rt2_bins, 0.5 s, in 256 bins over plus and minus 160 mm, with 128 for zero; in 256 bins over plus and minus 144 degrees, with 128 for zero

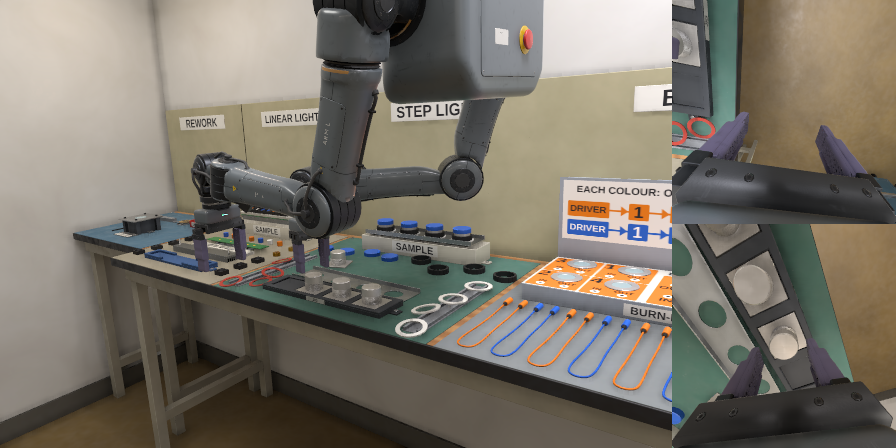R 421 -10 76, 0 0 -100, 24 97 0, 61. L 500 200 132, 0 0 -100, 0 100 0, 94. Base. Camera -465 897 450, 65 -73 -21, -76 -65 -6

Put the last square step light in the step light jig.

0 128 128 130 128 128 128 90 128 128 128 128 128 128 0 129 128 129
